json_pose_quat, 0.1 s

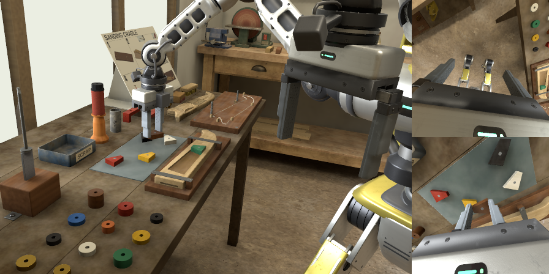R 314 -549 72, 0 0 -100, -94 -33 0, 36. L 401 43 277, 0 0 -100, 0 -100 0, 110. Camera 752 280 439, -55 -74 -37, -82 58 7
{"right": {"position": [0.314, -0.549, 0.072], "rotation": [0.000, -0.816, 0.578, 0.001], "gripper": 0.036}, "left": {"position": [0.401, 0.043, 0.277], "rotation": [0.000, 1.000, 0.000, -0.001], "gripper": 0.110}}

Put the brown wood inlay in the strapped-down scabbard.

{"right": {"position": [0.301, -0.521, 0.072], "rotation": [0.000, -0.920, 0.391, 0.001], "gripper": 0.026}, "left": {"rotation": [0.000, 1.000, 0.001, 0.000]}}
